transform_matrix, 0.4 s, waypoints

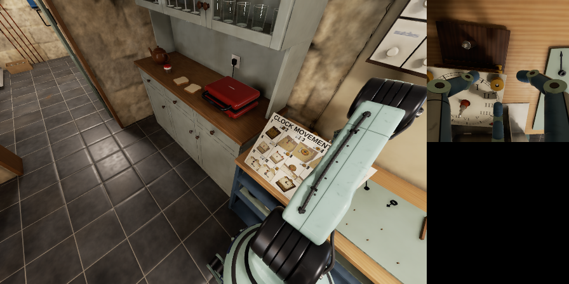R 14 -638 918, 0 0 -100, -85 52 1, 70, tips 0 -43 147, 37 21 146, -37 22 146. Base. Camera 32 159 1529, 51 -42 -75, -64 -77 0
matrix: -0.519 -0.855 -0.004 0.014 -0.855 0.519 0.005 -0.638 -0.002 0.005 -1.000 0.918; gripper: 0.070; thumb: 0.000 -0.043 0.147; index: 0.037 0.021 0.146; middle: -0.037 0.022 0.146
base: 0.000 0.000 0.000

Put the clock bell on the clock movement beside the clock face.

matrix: -0.403 -0.915 -0.034 -0.045 -0.901 0.403 -0.161 -0.625 0.161 -0.034 -0.986 0.936
